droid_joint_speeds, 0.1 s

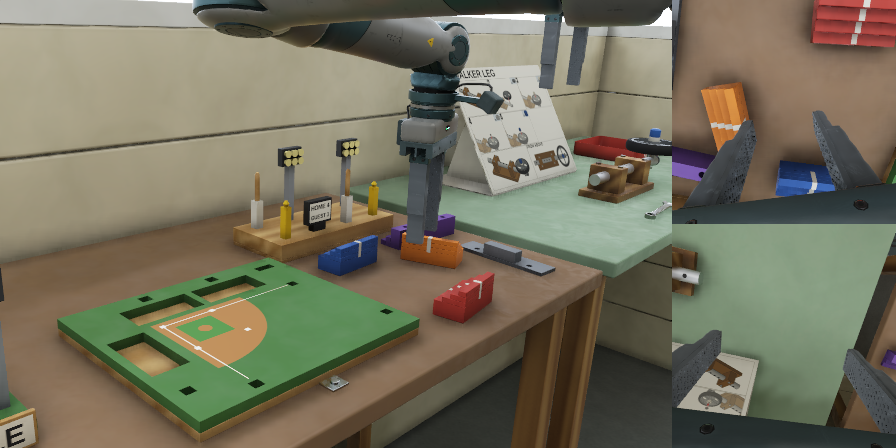R joints 82 79 -66 113 -85 106 -146, 472 -501 267, 0 0 -100, 0 100 0, 128. L joints 86 14 -102 113 -99 79 -65, 469 -23 73, 0 0 -100, -26 97 0, 60. Torso joints 719. Base. Camera -19 803 367, 59 -75 -29, -78 -63 4

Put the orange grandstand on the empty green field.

[0.00, 0.00, 0.00, 0.00, 0.00, 0.00, 0.00, 0.00, -0.03, -0.34, 0.05, -0.43, 0.07, 0.02, -0.09, 0.53, 0.000, 0.000, 0.000, 0.00]
